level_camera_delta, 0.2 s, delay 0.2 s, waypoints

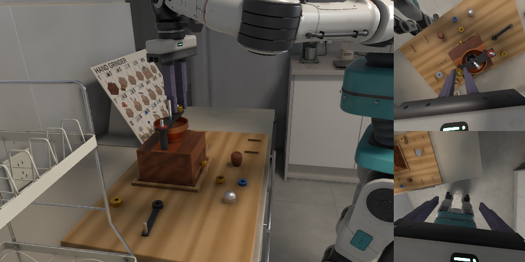R 302 68 1003, 0 100 0, 58 0 81, 128. L -62 233 742, 0 100 0, -62 0 -79, 25. Base. Camera 415, -2 38 93, 100 5 0

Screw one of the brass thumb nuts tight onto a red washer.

R500500500 L500500500500501500514 B500500500
